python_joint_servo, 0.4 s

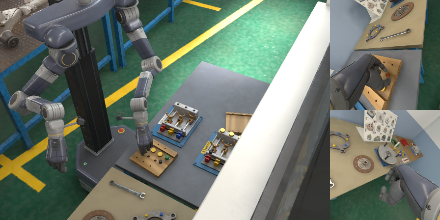R joints 107 53 -78 111 34 -83 39, 356 -521 221, 0 0 -100, 67 -75 0, 10, tips 18 29 106, 18 65 108, 6 43 74, -10 40 66, -21 39 59. L joints -13 35 -56 65 14 -52 26, 454 -169 34, 0 -1 -100, -75 67 0, 11, tips 15 -28 124, 15 -65 125, 6 -44 74, -10 -40 66, -22 -39 59. Torso joints 620. Base. Camera 1178 -912 1358, -43 56 -71, 80 60 -2
right.servo_j([1.867, 0.928, -1.359, 1.939, 0.589, -1.449, 0.676])
right.gripper.move(0.010)
right.move_thumb(0.018, 0.029, 0.106)
right.move_index(0.018, 0.065, 0.108)
right.move_middle(0.006, 0.043, 0.074)
right.move_ring(-0.010, 0.040, 0.066)
right.move_little(-0.021, 0.039, 0.059)
left.servo_j([-0.221, 0.619, -0.986, 1.134, 0.244, -0.911, 0.447])
left.gripper.move(0.011)
left.move_thumb(0.015, -0.028, 0.124)
left.move_index(0.015, -0.065, 0.125)
left.move_middle(0.006, -0.044, 0.074)
left.move_ring(-0.010, -0.040, 0.066)
left.move_little(-0.022, -0.039, 0.059)
torso.move(0.620)
base.move(0.000, 0.000, 0.000)

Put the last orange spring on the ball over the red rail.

right.servo_j([1.866, 0.930, -1.357, 1.940, 0.591, -1.451, 0.676])
right.move_middle(0.006, 0.043, 0.073)
left.servo_j([-0.210, 0.629, -1.012, 1.136, 0.253, -0.910, 0.460])
left.gripper.move(0.005)
left.move_thumb(0.015, -0.032, 0.124)
left.move_index(0.015, -0.060, 0.125)
left.move_middle(0.006, -0.043, 0.074)
